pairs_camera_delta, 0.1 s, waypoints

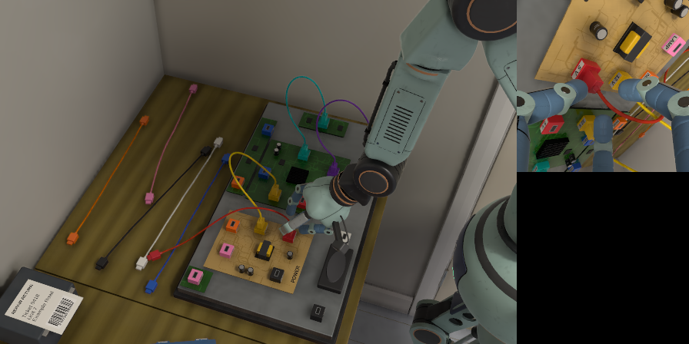R 70 97 1221, -51 42 75, -81 -52 -26, 31, tips 0 -23 146, 21 12 146, -20 12 147. Base. Camera 1907, 0 -65 -76

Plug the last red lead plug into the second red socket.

position x=-10 y=-27 z=-37 rotation rx=+1.0 ry=-4.8 rz=+2.1 grip=+1 thumb thumb_x=+0 thumb_y=+0 thumb_z=+0 index index_x=+0 index_y=+0 index_z=+0 middle middle_x=+0 middle_y=+0 middle_z=+0 | base forward=+0 left=+0 turn_left=+0.0
